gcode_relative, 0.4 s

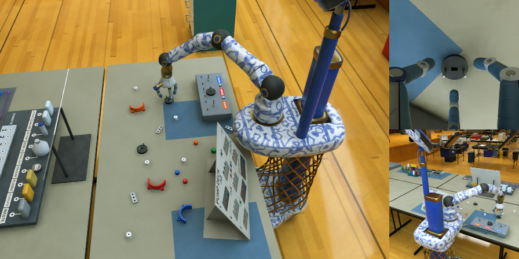R 523 -353 838, 1 1 -100, 21 -98 -1, 74, tips 0 -44 147, 39 22 146, -40 23 147. Base. Camera 542 1174 2166, -7 -68 -73, -99 12 -1

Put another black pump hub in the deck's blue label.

G91 G1 X-0.5 Y-1.4 Z-19.9 A0.0 B0.0 C0.0 S50.7
M100 (thumb) 0.0 7.2 -0.9
M100 (index) -7.0 -3.8 -0.9
M100 (middle) 8.1 -4.4 -1.9
